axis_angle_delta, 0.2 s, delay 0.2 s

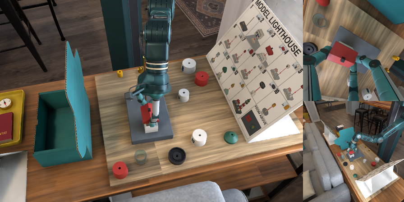R 186 -560 120, -18 1 -98, -45 89 9, 44, tips 0 -69 152, 10 6 154, -9 5 154. Base. Camera 343 -1026 792, -18 57 -80, 96 29 -1

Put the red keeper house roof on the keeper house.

position: 0.1 0.2 -1.6; rotation: 0.71 0.59 0.37 2.2; gripper: 2.9; thumb: 0.0 1.1 0.1; index: -0.5 -0.3 -0.2; middle: 0.6 -0.3 -0.3
base: 0.0 0.0 0.0
